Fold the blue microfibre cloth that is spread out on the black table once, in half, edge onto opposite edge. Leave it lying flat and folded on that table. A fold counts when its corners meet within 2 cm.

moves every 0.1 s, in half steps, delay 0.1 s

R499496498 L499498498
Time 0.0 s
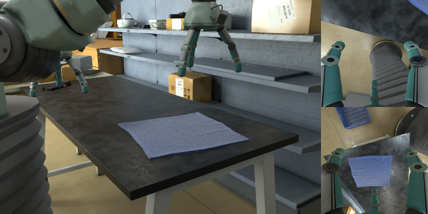C516 R522530441500600500402500522142t500418647i571541647m429541647e519463371 L420550481500600500598500479142t500582647i571459647m429459647e350490482

hold
R502498492
R509500486
R518502477
R527504471502500500500e512524474
R533508463e518534469
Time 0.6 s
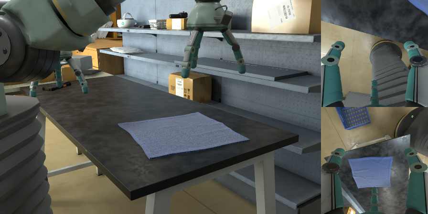C516 R524531439500600500402500522142t500418647i571541647m429541647e520464369 L420550481500600500598500479142t500582647i571459647m429459647e350490482

R537516457504498501500e519542461
R538522453e520548458
R538530451501494502500e522558458
R536538453501492504500e523566462
R530548458501490506500e522574466 L496498499
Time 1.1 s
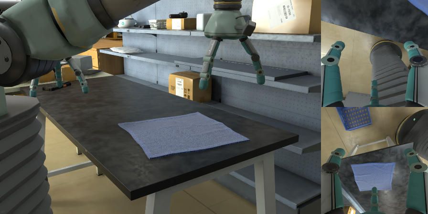C516 R534537428497600502402497518142t500418647i571541647m429541647e525478357 L420550481500600500598500479142t500582647i571459647m429459647e350490482

R523556464501488506500e522582474
R512562474501484506500e522590485
R503566486501480506500e521596497
R494568501501476506500e520596513
R484566517501472506500e519598525
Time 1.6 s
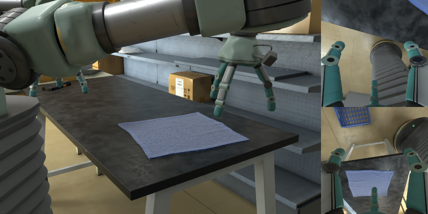C516 R537552424491600503401491505142t500418647i571541647m429541647e530497353 L420550481500600500598500479142t500582647i571459647m429459647e349490482

R477562529501468506500
R467554544501464504500e514592555
R463546553501464502500e510582564
R459534562502462499500e505570575
R456524566501462496500e502552581
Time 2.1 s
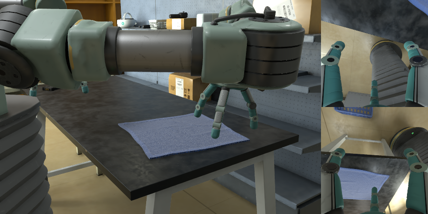C516 R530564434487599501403488478142t500418647i571541647m429541647e532516364 L420550481500600500598500479142t500582647i571459647m429459647e349490482

R455514568502462492500
R455504568502464492500
R458496564504468491500
R461490561502470490500
R465486553502474490500
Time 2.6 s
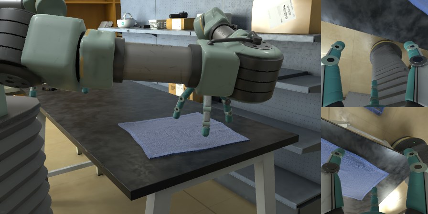C516 R522566448493600499411493454142t500418647i571541647m429541647e532522379 L420550481500600500598500479142t500582647i571459647m429459647e349490482

R471484547502476490500e491498555
R475484535502482492500e491494545
R481486526501486494500e494492536
R486490517501492496500
hold
